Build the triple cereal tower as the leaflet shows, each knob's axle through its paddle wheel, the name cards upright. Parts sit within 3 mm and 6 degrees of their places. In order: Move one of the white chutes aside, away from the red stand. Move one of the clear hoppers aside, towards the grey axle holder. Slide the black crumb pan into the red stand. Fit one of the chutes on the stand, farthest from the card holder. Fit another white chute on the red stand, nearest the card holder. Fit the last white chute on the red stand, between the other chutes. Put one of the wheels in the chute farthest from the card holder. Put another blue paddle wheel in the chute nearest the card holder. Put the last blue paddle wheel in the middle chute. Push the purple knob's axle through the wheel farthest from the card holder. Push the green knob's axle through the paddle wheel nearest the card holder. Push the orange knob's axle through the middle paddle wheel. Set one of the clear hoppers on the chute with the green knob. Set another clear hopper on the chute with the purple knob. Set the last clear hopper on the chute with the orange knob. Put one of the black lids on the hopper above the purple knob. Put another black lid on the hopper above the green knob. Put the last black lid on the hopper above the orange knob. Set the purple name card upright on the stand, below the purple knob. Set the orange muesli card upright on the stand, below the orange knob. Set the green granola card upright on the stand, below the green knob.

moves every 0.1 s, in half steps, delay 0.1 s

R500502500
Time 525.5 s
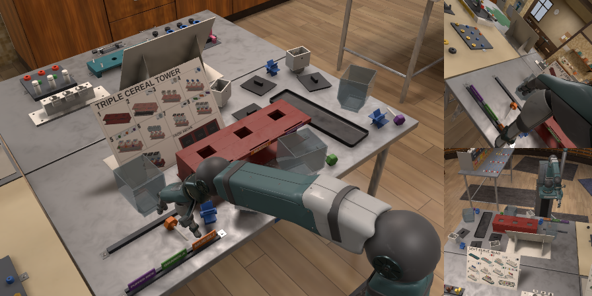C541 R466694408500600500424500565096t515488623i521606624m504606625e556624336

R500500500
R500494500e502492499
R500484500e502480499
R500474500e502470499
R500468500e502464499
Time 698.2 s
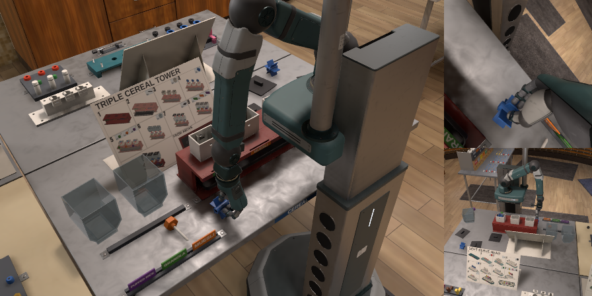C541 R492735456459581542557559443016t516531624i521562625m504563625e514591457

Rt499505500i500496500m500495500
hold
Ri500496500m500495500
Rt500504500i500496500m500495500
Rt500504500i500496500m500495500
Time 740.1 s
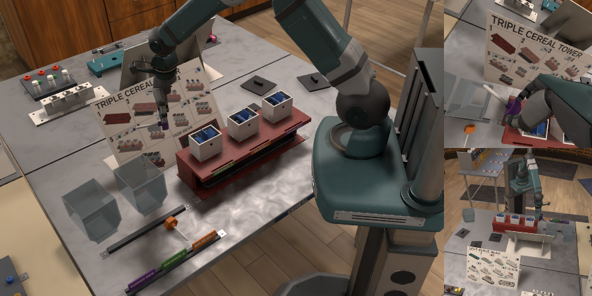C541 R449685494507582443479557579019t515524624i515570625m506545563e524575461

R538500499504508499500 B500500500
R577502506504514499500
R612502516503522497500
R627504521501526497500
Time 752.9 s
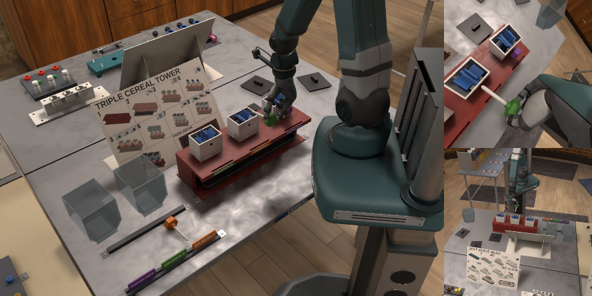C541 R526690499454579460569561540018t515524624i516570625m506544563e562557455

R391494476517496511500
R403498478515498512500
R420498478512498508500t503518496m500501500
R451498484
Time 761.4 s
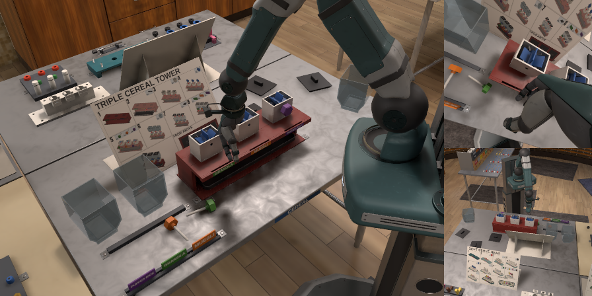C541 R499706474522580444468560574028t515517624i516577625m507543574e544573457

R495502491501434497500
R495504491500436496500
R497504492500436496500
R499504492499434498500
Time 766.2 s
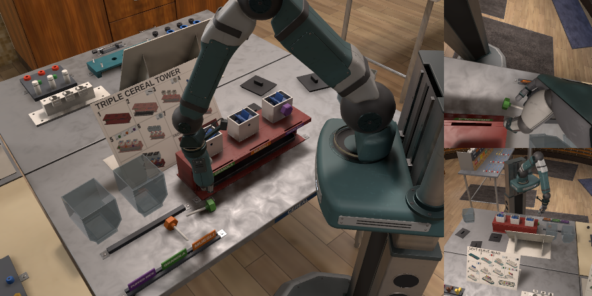C541 R481712460501582558515557419028t515517624i516577625m507543574e517577443

R510524498497462499500
R508540497500476500500
R505554496500486500500
R503540497
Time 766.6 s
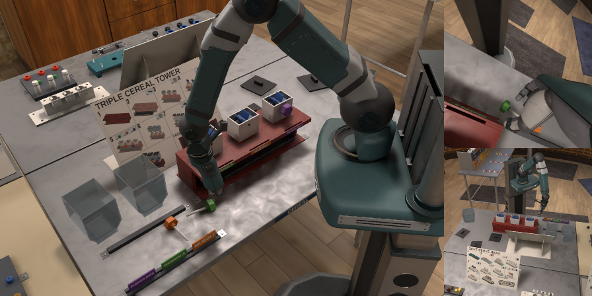C541 R482718460485583553538554425028t515517624i516577625m507543574e514580443

R503516497
hold
hold
hold
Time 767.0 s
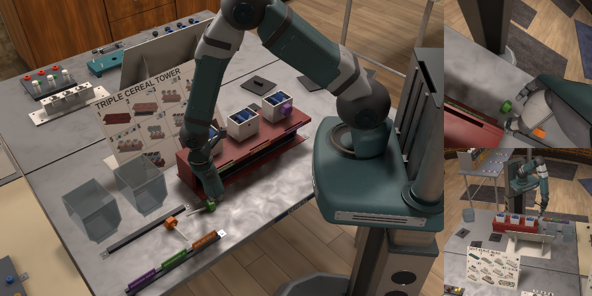C541 R482724460484584552540553425028t515517624i516577625m507543574e511583442

hold
R504528505
R504556511503500501500
R504572511503500503500
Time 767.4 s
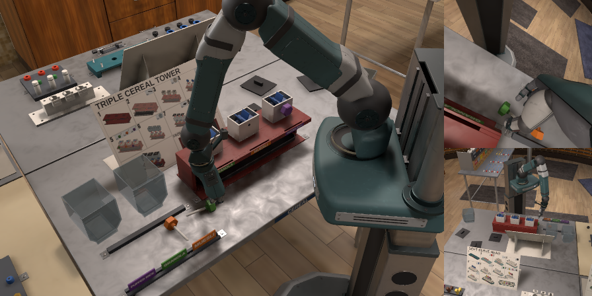C541 R482725459484584552539554426028t515517624i516577625m507543574e510583442

R501570508503498503500
R501556508
R500540511503500501500
R498530511503502501500
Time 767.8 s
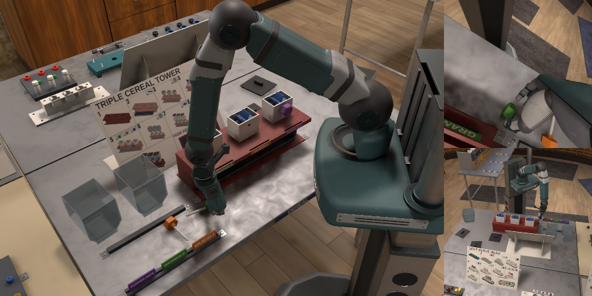C541 R482738460482583552539555426028t515517624i516577625m507543574e503594444

R498524511
R500514506504502500500
hold
hold
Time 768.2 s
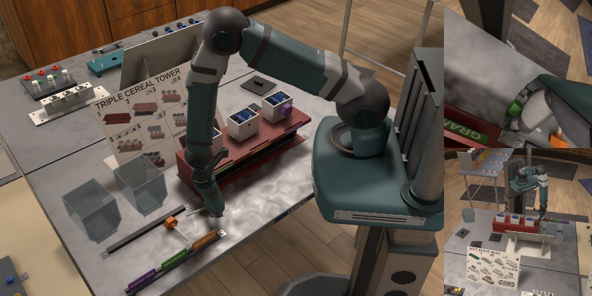C541 R481743462483584552538554425027t515517624i516575625m507543574e500598446

hold
Ri499503501
hold
Rt500512500i499489500
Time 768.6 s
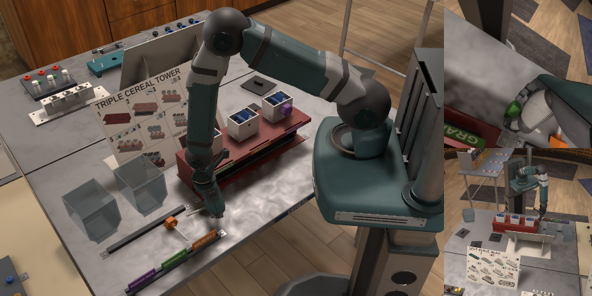C541 R482743462483583552537555425027t515517624i516575625m507543574e500598446

Rt500506499i500496499
Rt501513498i502488498m500500497
Rt502518495i503483495
R503492501t501519495i502481495m500500497
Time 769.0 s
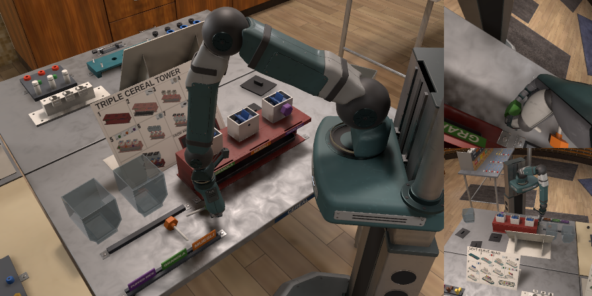C541 R481743462483583552537555425019t515523624i515571625m507543574e500598445

R503476501m500500497
R503462501m500500497
R503458501m500500497
R501468502m500500497
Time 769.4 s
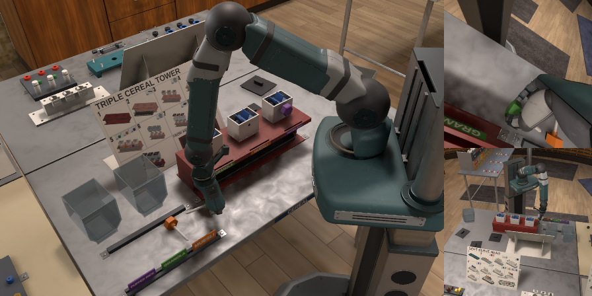C541 R482739462482583552537555425017t515524624i515570625m507543569e503594445

R503486503
R501498504m500500497
hold
hold
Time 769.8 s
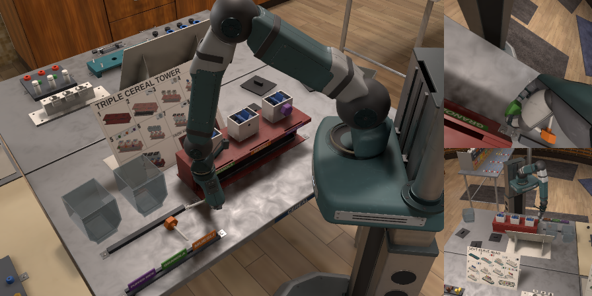C541 R482734462482583552537555425017t515524624i515570625m507543566e505590444

R520476497504512499500m500501498
R539448490506526500500
R553418487506540500500
R559402487508548499500
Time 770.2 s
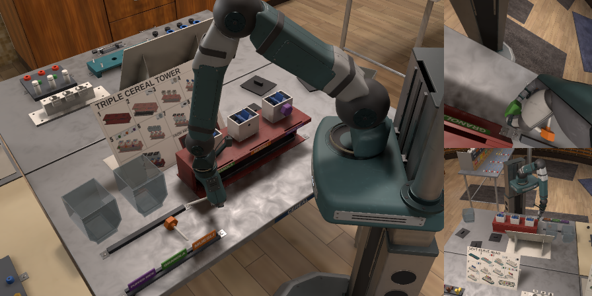C541 R485729461487583554531555423018t515524624i515570625m507544563e508586443

R560396489508552499500
R557402492508550499500
R547418493506542498500
R535442496506530498500
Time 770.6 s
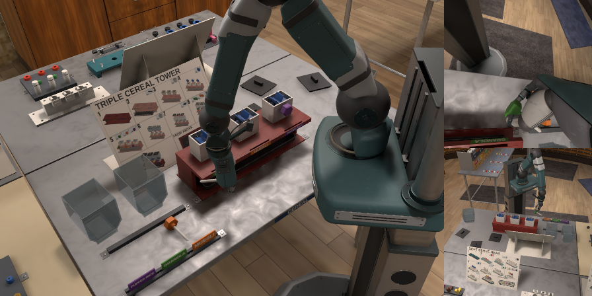C541 R497709458506581558503558418018t515524624i515570625m507544563e527568440

R518468498504516499500
R506490500504506499500
hold
R500504504
